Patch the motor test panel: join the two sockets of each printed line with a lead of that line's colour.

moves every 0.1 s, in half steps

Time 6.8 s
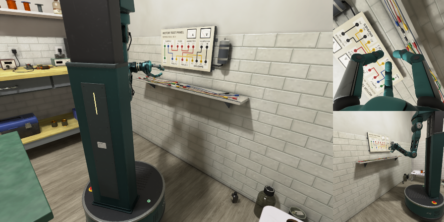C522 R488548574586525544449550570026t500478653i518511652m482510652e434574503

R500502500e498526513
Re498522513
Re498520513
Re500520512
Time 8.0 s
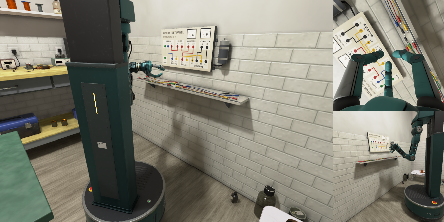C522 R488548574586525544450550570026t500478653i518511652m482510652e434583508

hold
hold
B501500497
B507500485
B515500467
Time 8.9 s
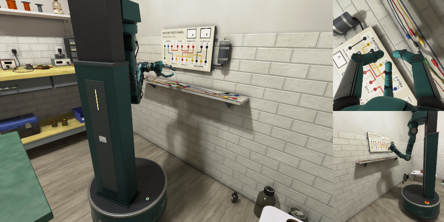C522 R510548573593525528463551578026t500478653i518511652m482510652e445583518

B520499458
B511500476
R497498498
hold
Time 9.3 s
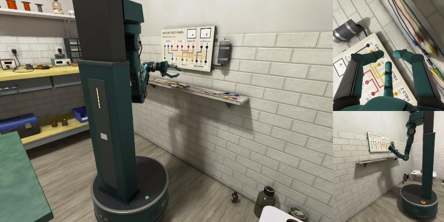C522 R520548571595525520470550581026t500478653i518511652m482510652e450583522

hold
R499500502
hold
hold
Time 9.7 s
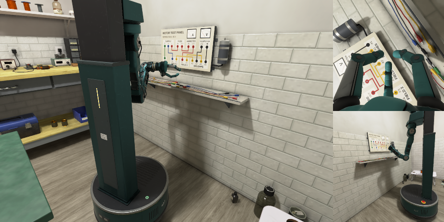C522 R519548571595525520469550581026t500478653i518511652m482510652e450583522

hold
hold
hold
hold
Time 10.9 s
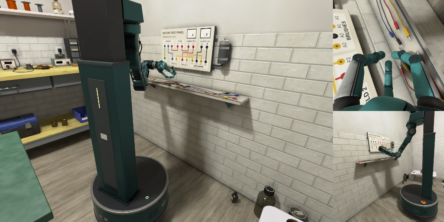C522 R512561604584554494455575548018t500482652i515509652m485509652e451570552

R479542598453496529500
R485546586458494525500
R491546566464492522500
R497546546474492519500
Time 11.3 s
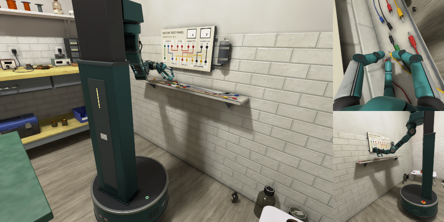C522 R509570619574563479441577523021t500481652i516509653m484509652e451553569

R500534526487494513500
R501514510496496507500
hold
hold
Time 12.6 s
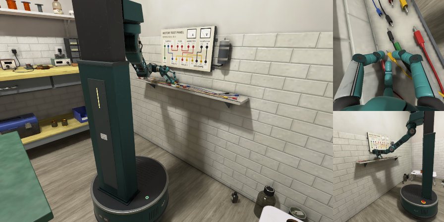C522 R515577621572566477437575519021t500481652i516509653m484509652e454549572

R506512509t500503499i495497498m504498498
R506506516t500506498i491495496m509495496
R504508512t500512494i484491491m516491491
R501510506t500518490i479488485m522487485
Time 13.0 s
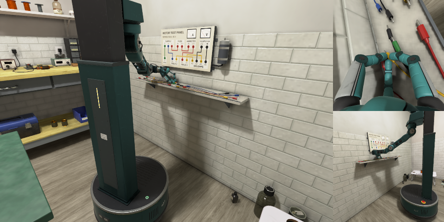C522 R515579623572565477437576519004t500491648i509505650m490506650e455544575

R499508502t500515492i479488485m521488485
R500508500t500508496m521488485
R500508500i479488485m521488485
Ri478488485m522487485
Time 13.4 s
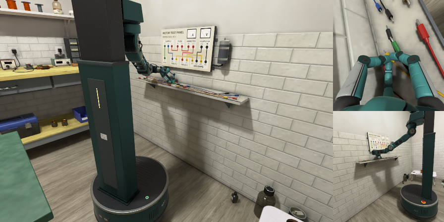C522 R515579623572565477438576520000t500497645i509505650m490506650e455544575

hold
Rt500505497
R500506500
Rt500506497
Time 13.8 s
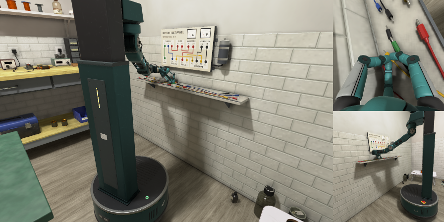C522 R515579623572566477437576519000t500497645i509505650m490506650e455544575

Ri478487484
hold
hold
R500506500500500500500i477487484m523487484
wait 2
R500504500t500506497
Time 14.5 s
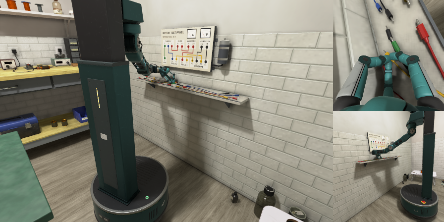C522 R515579623572565477438576520000t500498646i509505650m490506650e455544575

hold
Rt500507496
hold
hold
Ri476486483
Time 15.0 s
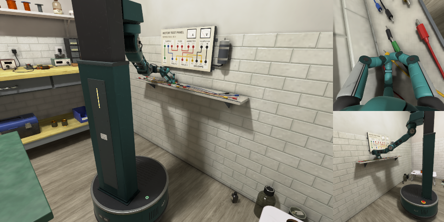C522 R515579623572565477438576520000t500498646i509505650m490506650e455544575

hold
Rm523486483
hold
R500500500
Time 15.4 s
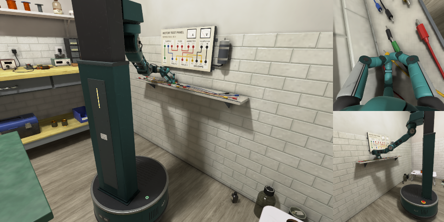C522 R515579623572565477438576520000t500498646i509505651m490506651e455544575

R498492499
R494478498505498496500
R484464499513496492500m524486483
R470452495523494486500
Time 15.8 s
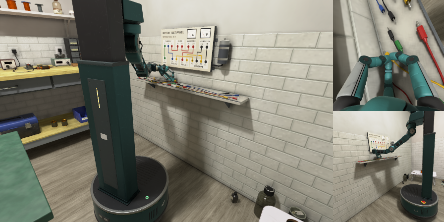C522 R514574623574565481439576522000t500498646i509505651m490506651e454549572

R457440486534490481500
R447434475541486481500
R441430466543484482500t500502499i482490488m517490488
R437420461544480488500t500496503i490494495m510494495
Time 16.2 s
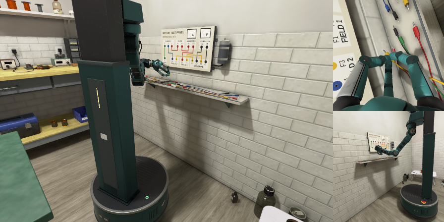C522 R502559619583556510446574540000t500497646i509505651m490506651e446563560

R434408462544474498500t500490505i498499499m502499499
R437398468541468507500i498499499m502499499
R444392480538462515500t500495503
R450388496535456520500t500506497i487493493m513493493
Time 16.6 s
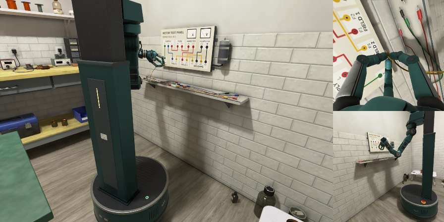C522 R490540614574553542432559544007t500489651i510506652m489506652e441568554

R455384507530450524500t500515492i478487485m522488485
R459384516526446522500t500516490i476486482m524486482
R460384521526442519500t500510493
R460382524526438515500t500502498i484491489m516491489
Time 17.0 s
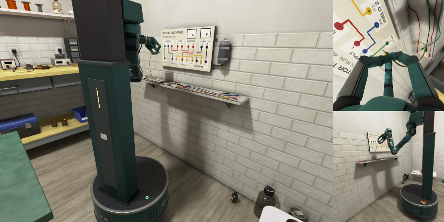C522 R478512619536549579409537519000t500497647i509505651m490506651e441557566

R464378526526434508500t500496502i491495495m508495495
R472380520526436500500t500492504i498499499m502499499
R483384511527440496500t500493504
R501398496522446493500
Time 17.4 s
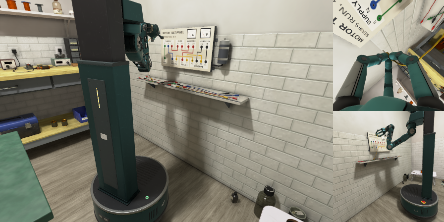C522 R472486623497533594409538483006t500489651i510506652m490506652e457540577

R520416477517450489500t500506497i488493493m513493493
R538452460508458488500t500515491i479488485m521488485
R551492447496468488500t500516490i476486482m524486482
R559532446485480486500t500510494m523487483
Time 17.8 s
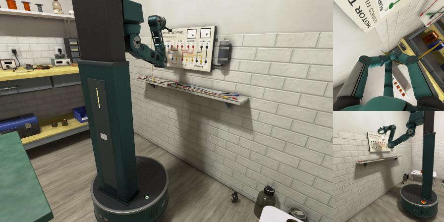C522 R478478615476531592420547463000t500497647i509505652m490506651e486531572

R565564452480490482500t500502499i484491489m516491489
R564588468477498480500t500495502i492495495m508495495
R560602484475506479500t500491504i498499499m502499499
R557606504475514476500
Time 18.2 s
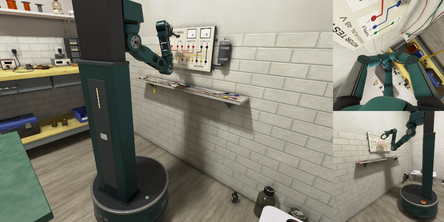C522 R493498607482551584428552453004t500491650i510506652m490506652e497541558

R556606520476522475500t500499501i493496496m507496496
R554602528478530471500t500510495i483490489m517490489
R552596529477538469500t500517491i476486482m524486482
R547582526480538468500t500513492
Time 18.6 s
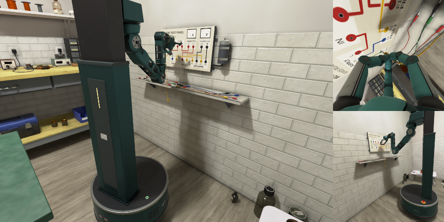C522 R504517612508564577430558459000t500496647i509505652m490506651e483556555

R539564521483532472500t500506496i480488486m520488486
R530544517487522480500t500504497i481489487m519489487
R518528516493512488500
R508516513499506494500t500505497i480489486m520489486
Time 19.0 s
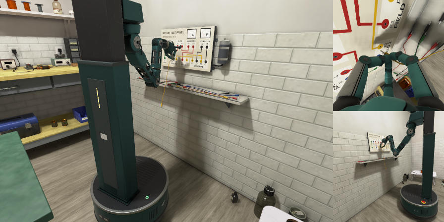C522 R511528616530568567433565464000t500497647i509505652m490506651e473563554

Rt500506496i480488485
Rm520488485
R500498500
Ri479488485m521488485
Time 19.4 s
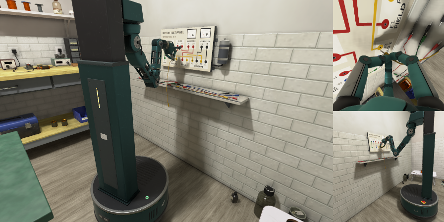C522 R512529617531568567433566465000t500497647i509505651m490506651e472564553

Rt500506496
Rt500501500i486492491m514492491
Rt500494503i494497497m506497497
Rt500492504i498499499m502499499
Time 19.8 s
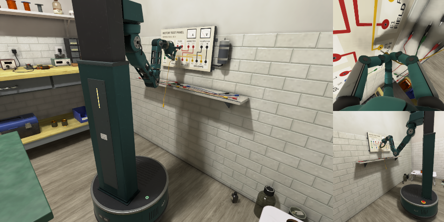C522 R512529617531568567433565465002t500494649i509505652m490506652e472564553

Rt500497502i492496496m507496496
Rt500507496i484491489m516491489
Rt500514492i478487484m522487484
Rt500511493
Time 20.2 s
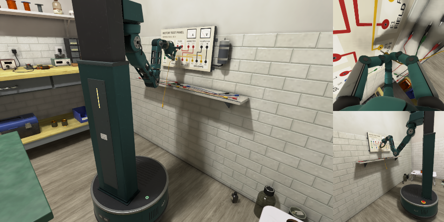C522 R512529617531568567433566465000t500497647i509505652m490506651e472564553

Rt500507495m521488485
Rt500506496i479488485
Rt500504498i481489487m519489488
Rt500498501i489493493m511494493
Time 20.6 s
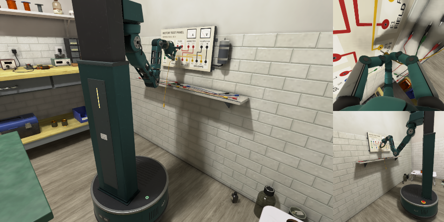C522 R512529617531568567433566465000t500497647i509505652m490506651e472564553

Rt500492504i497498499m503498499
Ri498499499m502499499
hold
Rt500503498i490494494m509495494
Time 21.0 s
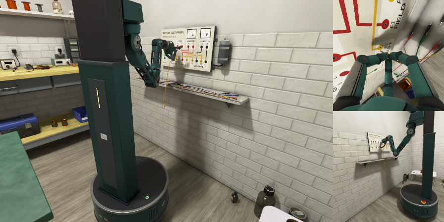C522 R512529617531568567433565465005t500489651i510506652m490506652e472564553

Rt500511494i482490488m517490488
Rt500514492i478487484m522488485
Ri477487483m523487484
Rm522487484
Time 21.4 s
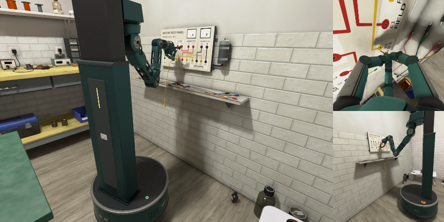C522 R512529617531568567433565465000t500497647i510506652m490506652e472564553

Rt500506496i478487484
Ri479488484m521488485
Rt500505497i479488485
Rm520488486
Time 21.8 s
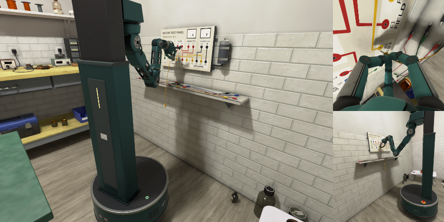C522 R512529617531568567433565465000t500497647i510506652m490506652e472564553

Rt500501500i485491491m514492491
Rt500495503i493496496m506496497
Rt500492504i497499499m502499499
Rt500498500i491495494m508495495
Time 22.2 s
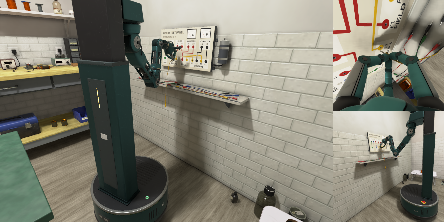C522 R512529617531568567433565465004t500491650i510506652m490506652e472564553

Rt500507496i484491489m516491490
Rt500511493i481489486m519489486
Rt500510495i479488485m521488485
Rt500507496
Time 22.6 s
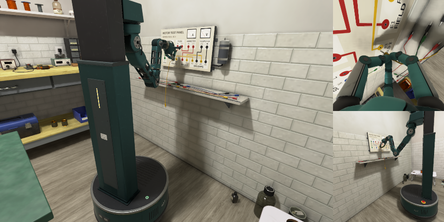C522 R512529617531568567433565465000t500497647i509505652m490506651e472564553

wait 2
Rt500505497i480488486m520489486
hold
R497498501i481489486m519489487
R488492504502500497500t500504497
R475484510505502492500
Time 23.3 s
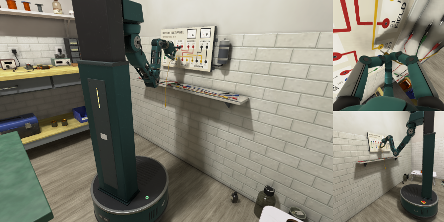C522 R511528617532567567434566466000t500497647i509505652m490506652e472564554

R456474517508504488500
R440464523510504485500t500505497i480488486m520489486
R429454528513504480500t500506496i479488485m521488485
R424448532514506478500
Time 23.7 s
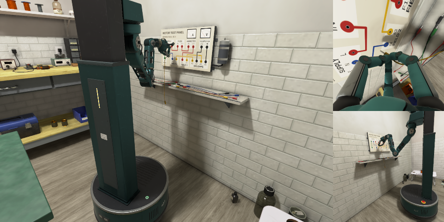C522 R501522621539560570439574471000t500497647i509505652m490506651e461564558

R423446533514508478500
R424444536514508478500
R425444537514506475500i478488484m521488484
R427444536514506475500
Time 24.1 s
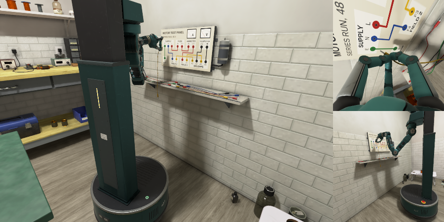C522 R483508629553542573453587484000t500498646i509505652m490505651e445561562

R425446535514506475500m522487484
R423444533514506475500t500506496
R423444531512506474500
R423442531512506474500
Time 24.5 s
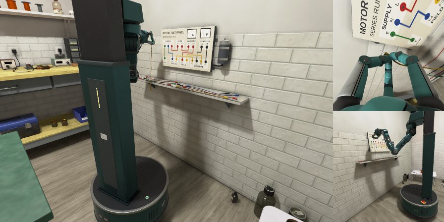C522 R467495636563525574469595494000t500498646i509505652m491505651e432557564

R424444532512504474500i477487483
R424444532512504474500m522487483
R425444530510504473500t500506496
R424442529510502473500
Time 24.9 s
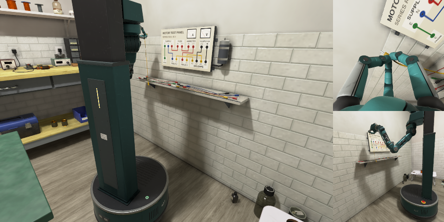C522 R451483643569506573488599503000t500498646i509505652m491505651e422551567

R424442529510502473500m523487483
R424442529511502472500
R427444528510502471500t500505497i478487484m522488484
R436448528508500474500t500499501i485492491m514492491
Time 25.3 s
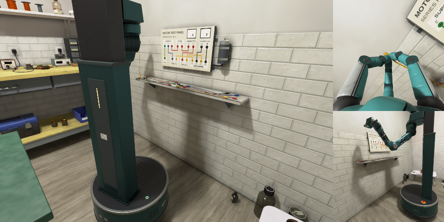C522 R436471648569489571506599510000t500498646i509505652m491505651e415543569

R451456530507500478500t500494504i493496496m506496496
R474468533505498484500t500491505i498499499m502499499
R499482535502498489500t500497502i491495495m509495495
R519492536502500494500t500508496i482490488m518490488
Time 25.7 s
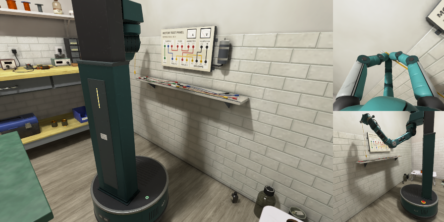C522 R427463655567476570520597514004t500491650i509505652m490506652e414537573

R533498538t500514492i477487483m523487483
R539502540t500510494m522487484
R539504540t500507495i479488484m521488485
R540504538t500505496i480488485m520488486
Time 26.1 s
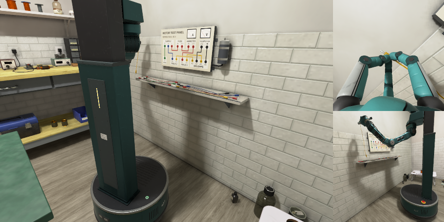C522 R435462665567474570522596514000t500497647i509505652m490506651e419533576

R540504538i480488486
R539502540
R539502540t500506496i479488485m521488485
R539506540t500507496i478487484
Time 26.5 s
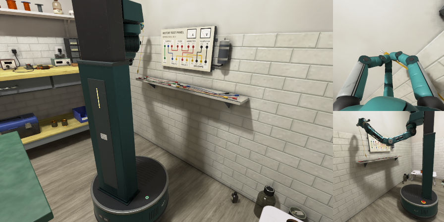C522 R442463672567474570522596514000t500497647i509505652m490506651e424528580

R536508536m522487484
R532514531
R524526525t500505497i480488486m520488486
R518540519t500499500i487493492m513493492
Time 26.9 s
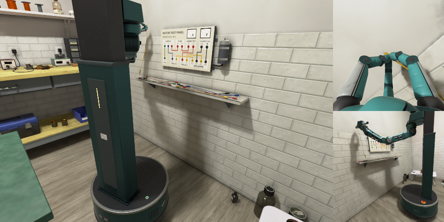C522 R450467680567474570522596514000t500497647i509505652m490506651e429524583

R511554509t500493503i495497497m505497497
R507564500499500502500t500492504i498499499m502499499
R508570491499504504500
R515572484502508508500t500503499i491495495m509495495
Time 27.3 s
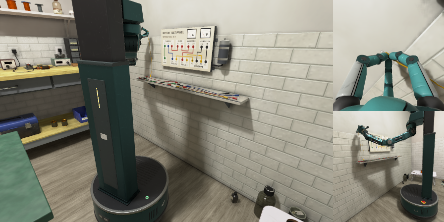C522 R452478681567475570521597514005t500490650i510506652m490506652e430530581

R523576476501514513500t500512493i482489487m518489487
R530578469501518517500t500516490i476486482m524486482
R536580464500520522500t500511493i477487483m523487483
R540580461500522522500t500508495
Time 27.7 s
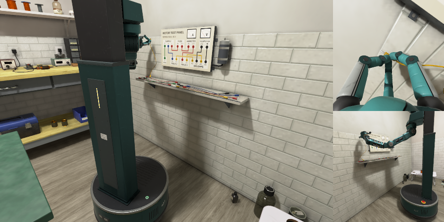C522 R459497674578483561511599513000t500497646i509505652m490506651e430537578

R539580459499524523500t500507496
R539580459498526525500
R536580456498526525500m522487484
R536580456496526524500t500506496i478487484
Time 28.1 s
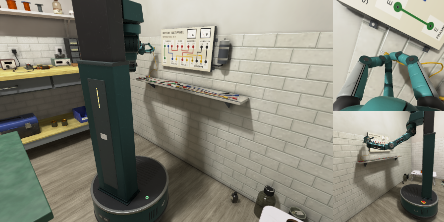C522 R467514665589498546496599512000t500497647i509505652m490506651e430540576

R534580455495526526500
R537578455495528526500i479488484m521488485
R539576454495528526500
R543576456495526526500i479488485
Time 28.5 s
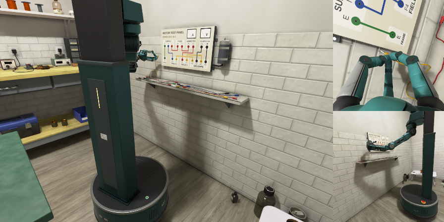C522 R474530656594514530482598511000t500497647i509505651m490506651e431541576

R546576456492526526500
R547574454492524526500
R548572455492524526500t500505496
R552570457492522526500
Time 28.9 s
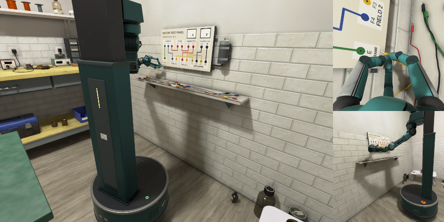C522 R485549644593535510464593511000t500497647i509505652m490506651e435543575

R557568461492520526500
R562566464491518528500t500507496i478487483m522487484
R568560468490516529500i477487483m523487483
R570556474491512528500t500508495i476486482
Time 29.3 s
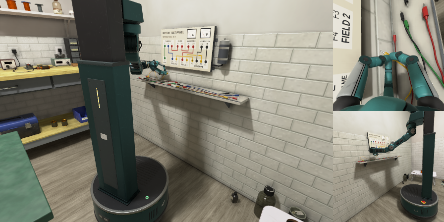C522 R498563636584554495447584511000t500498646i509505651m490506651e443545575

R562550481494508524500i477487483
R551546488494504520500t500507496
R533538493497502512500t500505497i479488485m521488485
R519532496498502506500t500499500i486492491m514492491
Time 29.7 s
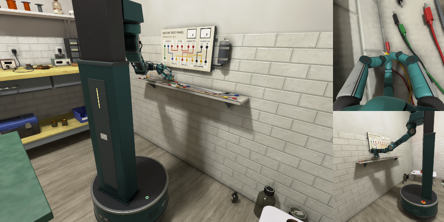C522 R509574633575565489436576511000t500498647i509505652m490506651e451544576

R508522498t500496502i491495495m509495495
R503514499t500503498i482490488m517490488
Rt500509494i477487483m523487483
hold
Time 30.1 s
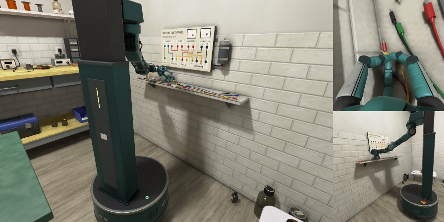C522 R510577632575565488435576511000t500497647i509505652m490506651e451543576

Rt500507496
hold
Rt500507496
Rt500502499i482490488m518490488
Rt500496502i490494494m510494494
Rt500491505i498499499m502499499
Rt500492504
